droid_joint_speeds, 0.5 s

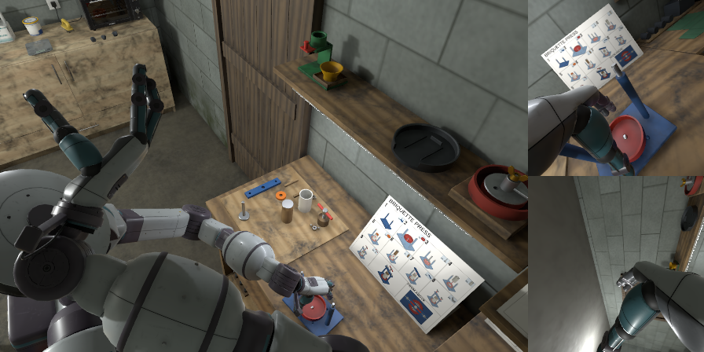R joints 123 31 -23 140 -128 83 6, 230 -13 1047, 1 80 60, 100 2 -5, 119, tips 21 -14 152, 30 130 154, 6 130 155. L joints 59 17 -67 101 16 -87 64, 653 -111 68, -1 0 -100, -100 7 1, 114, tips 22 9 153, 30 -125 155, 5 -125 155. Torso joints 541. Base. Camera 249 -516 1331, 31 61 -73, 89 -46 -1

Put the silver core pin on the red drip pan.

[0.00, 0.00, 0.00, 0.00, 0.00, 0.00, 0.00, 0.00, 0.000, 0.000, 0.000, 0.000, 0.000, 0.000, 0.000, 0.000, 0.000, 0.01, 0.00, 0.01, 0.01, 0.01, -0.02, 0.00, 0.06, 0.000, 0.000, 0.000, -0.002, 0.000, -0.001, 0.000, 0.019, -0.002, -0.001, 0.000, 0.000, 0.000]
